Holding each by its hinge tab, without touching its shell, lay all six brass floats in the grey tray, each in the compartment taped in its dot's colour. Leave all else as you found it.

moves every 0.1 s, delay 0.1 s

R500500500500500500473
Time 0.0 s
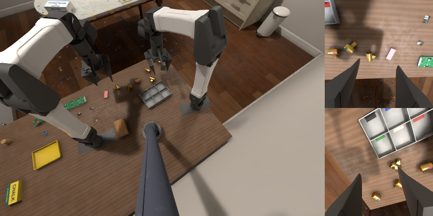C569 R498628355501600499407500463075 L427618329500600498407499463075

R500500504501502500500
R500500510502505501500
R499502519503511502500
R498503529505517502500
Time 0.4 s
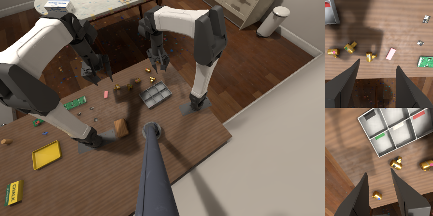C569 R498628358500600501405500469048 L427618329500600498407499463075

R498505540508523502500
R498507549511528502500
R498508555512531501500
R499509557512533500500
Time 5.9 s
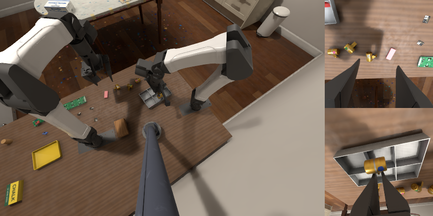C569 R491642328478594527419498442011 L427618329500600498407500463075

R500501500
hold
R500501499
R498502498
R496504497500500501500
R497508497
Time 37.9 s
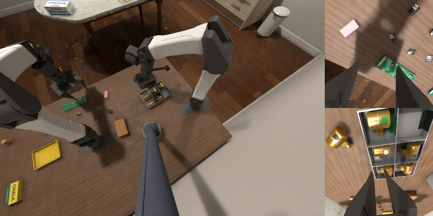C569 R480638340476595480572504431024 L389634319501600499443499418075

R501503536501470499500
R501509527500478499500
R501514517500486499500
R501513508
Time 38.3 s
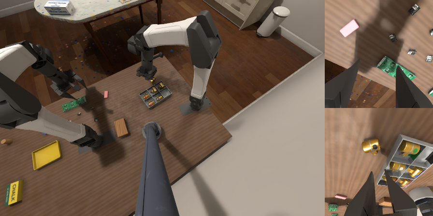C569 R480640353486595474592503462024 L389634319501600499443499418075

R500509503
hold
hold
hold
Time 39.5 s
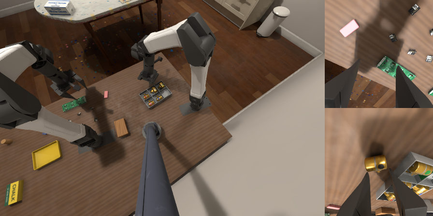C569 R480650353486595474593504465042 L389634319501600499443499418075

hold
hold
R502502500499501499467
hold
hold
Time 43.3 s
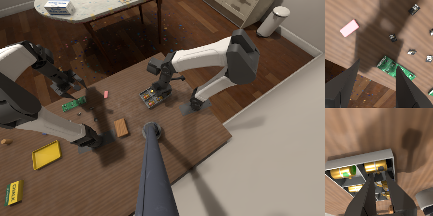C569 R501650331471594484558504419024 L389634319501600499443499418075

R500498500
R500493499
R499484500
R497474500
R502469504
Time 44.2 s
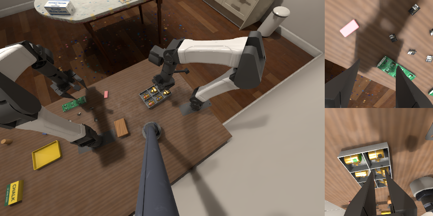C569 R508635335471594484558504419024 L389634319501600499443499418075

R531487520
R521490514
R513493508
R506496504
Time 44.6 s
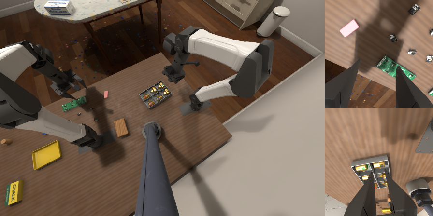C569 R519631343472595484558503419024 L389634319501600499443499418075

R502497502
R500498501
hold
hold
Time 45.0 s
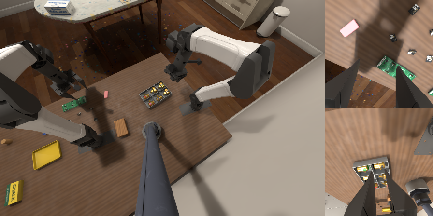C569 R520630343472595484558503419024 L389634319501600499443499418075

hold
hold
hold
hold
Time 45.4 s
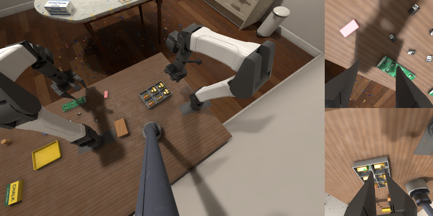C569 R520630343472595484558503419024 L389634319501600499443499418075

hold
hold
hold
hold
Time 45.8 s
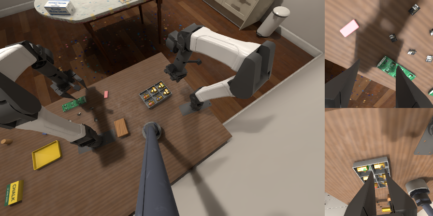C569 R520630343472595484558503419024 L389634319501600499443499418075

done
